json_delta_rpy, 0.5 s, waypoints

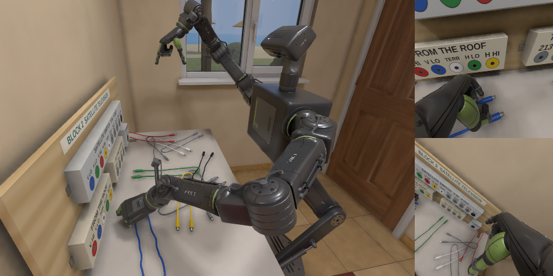R 432 -273 456, 0 0 -100, 100 0 0, 72, tips 15 -12 123, 15 105 124, 6 44 75, -10 40 66, -21 39 60. L 596 128 13, 10 -49 -87, -98 -21 0, 10, tips 17 -29 107, 17 -65 108, 7 -43 74, -10 -40 66, -22 -39 60. Base. Camera 478 693 574, -20 -87 -45, -98 21 3

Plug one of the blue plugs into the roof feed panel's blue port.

{"right": {"position": {"x": -0.4, "y": 0.1, "z": 0.2}, "rotation": {"roll": 0.0, "pitch": -0.1, "yaw": 0.0}, "thumb": {"thumb_x": -0.2, "thumb_y": 0.3, "thumb_z": 0.1}, "index": {"index_x": -0.1, "index_y": 0.2, "index_z": 0.5}, "middle": {"middle_x": 0.0, "middle_y": 0.0, "middle_z": -0.1}, "ring": {"ring_x": 0.0, "ring_y": 0.7, "ring_z": -0.4}, "little": {"little_x": 0.7, "little_y": -0.2, "little_z": 0.3}}, "left": {"position": {"x": 0.6, "y": 0.6, "z": -14.8}, "rotation": {"roll": 0.0, "pitch": 0.1, "yaw": 0.0}, "thumb": {"thumb_x": 0.0, "thumb_y": 0.7, "thumb_z": 0.4}, "index": {"index_x": -0.2, "index_y": 0.1, "index_z": 0.5}, "middle": {"middle_x": 0.0, "middle_y": 0.0, "middle_z": 0.1}, "ring": {"ring_x": 0.0, "ring_y": 0.0, "ring_z": 0.1}, "little": {"little_x": 0.2, "little_y": 0.0, "little_z": 0.1}}, "base": {"forward": 0.1, "left": 0.0, "turn_left": 0.0}}
